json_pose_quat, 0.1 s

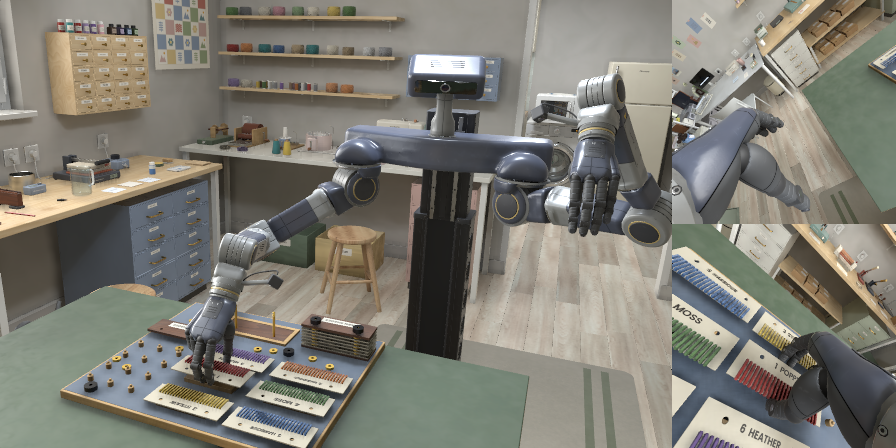R 644 -295 874, 0 0 -100, 100 -1 0, 54, tips 15 12 124, 24 82 126, 6 81 125, -10 40 59, -21 40 53. L 443 323 1211, 0 0 -100, -100 0 0, 96, tips 15 12 123, 21 -106 124, 4 -106 125, -13 -107 122, -28 -104 102. Base. Camera 1509 271 1482, -90 -34 -29, -36 93 3
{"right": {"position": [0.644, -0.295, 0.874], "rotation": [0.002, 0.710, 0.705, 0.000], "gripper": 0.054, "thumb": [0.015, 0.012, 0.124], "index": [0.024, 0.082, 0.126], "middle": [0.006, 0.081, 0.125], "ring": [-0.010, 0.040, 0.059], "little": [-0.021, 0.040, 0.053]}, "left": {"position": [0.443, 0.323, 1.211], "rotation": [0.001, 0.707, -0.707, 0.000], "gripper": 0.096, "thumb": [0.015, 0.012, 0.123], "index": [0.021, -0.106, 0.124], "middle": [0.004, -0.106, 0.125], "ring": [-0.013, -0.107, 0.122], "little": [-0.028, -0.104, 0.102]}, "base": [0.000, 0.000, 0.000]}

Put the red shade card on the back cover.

{"right": {"position": [0.617, -0.297, 0.886], "gripper": 0.039, "thumb": [0.015, 0.019, 0.124], "index": [0.024, 0.078, 0.126], "middle": [0.006, 0.077, 0.125], "ring": [-0.010, 0.041, 0.057], "little": [-0.020, 0.040, 0.054]}}
